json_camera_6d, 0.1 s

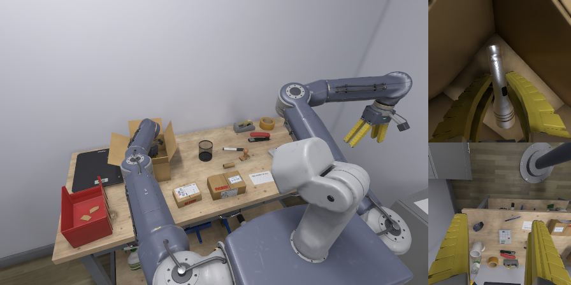R 600 -1 895, -5 79 61, -96 14 -25, 110. L -359 143 1176, -18 88 43, -91 -32 27, 25. Camera 870, 5 -79 -61
{"right": {"position": [0.600, -0.001, 0.895], "rotation": [0.285, 0.592, -0.754, -0.958, 0.138, -0.253], "gripper": 0.110}, "left": {"position": [-0.359, 0.143, 1.176], "rotation": [-0.380, 0.342, -0.860, -0.907, -0.321, 0.273], "gripper": 0.025}}

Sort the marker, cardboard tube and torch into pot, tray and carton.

{"right": {"position": [0.600, -0.001, 0.895], "rotation": [0.285, 0.592, -0.754, -0.958, 0.138, -0.253], "gripper": 0.110}, "left": {"position": [-0.359, 0.146, 1.177], "rotation": [-0.381, 0.342, -0.859, -0.907, -0.320, 0.274], "gripper": 0.047}}
